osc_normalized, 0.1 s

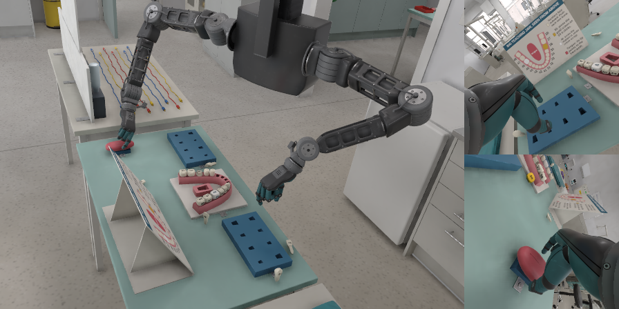R 370 -492 49, 41 -23 -88, 49 87 0, 46, tips 15 5 125, 15 87 125, 6 43 74, -10 41 66. L 413 273 172, 0 1 -100, -87 49 0, 28, tips 15 -17 124, 15 -77 125, 6 -43 74, -10 -40 66. Base. Camera 1443 750 1082, -71 -44 -55, -58 81 9

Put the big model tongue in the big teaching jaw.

[0.007, -0.003, -0.018, 0.000, 0.000, 0.000, -0.02, 0.000, 0.000, 0.000, 0.000, 0.000, 0.000, 0.000, 0.000, 0.000, 0.000, 0.000, 0.000, 0.000, 0.000, 0.000, 0.000, 0.000, 0.000, 0.41, 0.000, 0.000, 0.000, 0.000, 0.000, 0.000, 0.000, 0.000, 0.000, 0.000, 0.000, 0.000, 0.000, 0.000, 0.000]
